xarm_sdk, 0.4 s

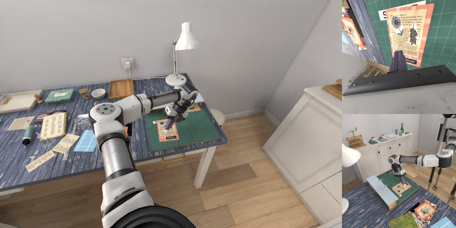R 731 -152 800, -2 46 -89, 6 -88 -46, 0. Camera 248 -24 1381, 69 -21 -70, -29 -96 0
arm.set_servo_cartesian([731.3, -152.3, 800.2, -152.3, -0.3, 3.4])
arm.set_gripper_position(0)

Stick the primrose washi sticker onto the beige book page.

arm.set_servo_cartesian([731.2, -155.0, 782.1, -173.6, -0.2, 3.5])
